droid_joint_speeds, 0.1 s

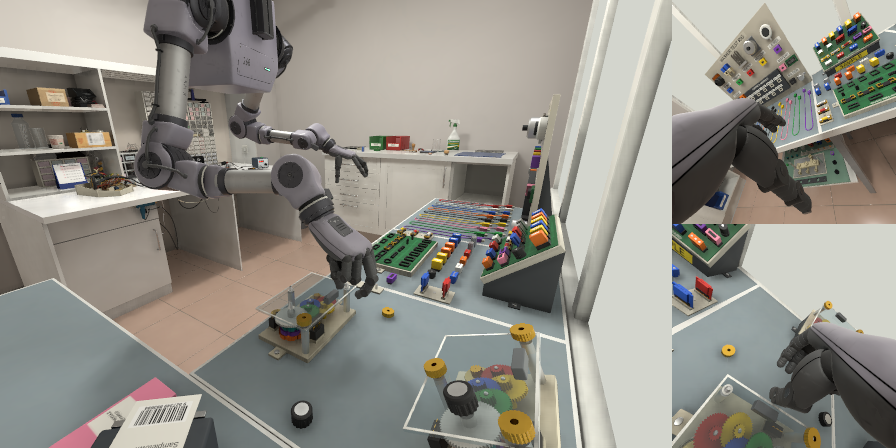R joints -12 15 104 -1 -58 27, 416 -380 107, 0 -1 -100, 95 -32 0, 30, tips 15 25 124, 23 70 125, 5 69 125, -11 40 66, -27 38 60. L joints -46 20 133 -4 -36 23, 289 320 189, 24 0 -97, -97 0 -24, 96, tips 15 12 123, 26 -105 124, 5 -106 125, -16 -106 122, -40 -102 103. Torso joints 575. Base. Camera 504 -867 391, -22 92 -31, 97 22 -1

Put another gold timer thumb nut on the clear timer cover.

[0.27, -0.17, -0.25, 0.34, 0.09, -0.85, 0.70, 0.000, 0.000, 0.000, 0.000, 0.000, 0.000, 0.000, 0.000, 0.000, 0.000, 0.000, 0.000, 0.000, 0.000, 0.000, 0.00, 0.02, 0.00, -0.01, 0.01, 0.02, 0.00, 0.000, 0.000, 0.000, 0.000, 0.000, 0.000, 0.000, 0.000, 0.000, 0.000, 0.000, 0.000, 0.000, 0.000, 0.000, 0.000, 0.000, 0.000, 0.00]
